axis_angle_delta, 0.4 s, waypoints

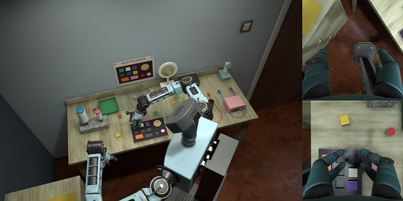R 517 -160 66, 27 28 -92, 72 -70 0, 38, tips 19 -27 131, 19 27 131, -19 27 131, -19 -27 131. L 407 241 248, 0 0 -100, 0 -100 0, 112, tips 19 66 131, 19 -66 131, -19 -66 131, -19 66 131. Base. Camera -125 524 1440, 36 -52 -78, -85 -52 -5

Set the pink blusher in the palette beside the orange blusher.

right position: 5.4 -5.4 -1.2; rotation: -0.17 -0.22 0.96 1.4; gripper: 3.7; thumb: 0.0 0.0 0.0; index: 0.0 0.0 0.0; middle: 0.0 0.0 0.0; ring: 0.0 0.0 0.0
left position: 0.0 0.0 0.0
base: 0.0 0.0 0.0
